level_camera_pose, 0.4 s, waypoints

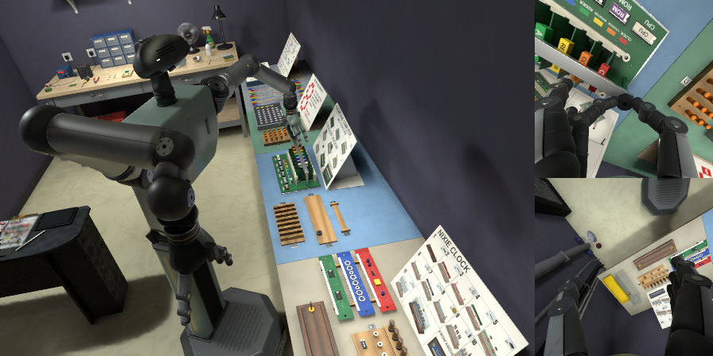R -210 603 474, 0 100 0, 34 0 94, 126, tips 0 -75 145, 23 74 147, 0 74 147, -23 74 147. L 11 1061 1797, 1 100 -1, -60 1 80, 17, tips 0 20 144, 23 -78 145, 0 -15 145, -23 -78 145. Base. Camera 1188, -8 59 80, 99 13 0
R447651368500600500534500594126t500500500i500500500m500500500r500500500 L503765699501600499440501580017t500500500i500500500m500500500r500500500 B500500500

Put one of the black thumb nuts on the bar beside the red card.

L502766699500600499524501597002t500485494m500522490
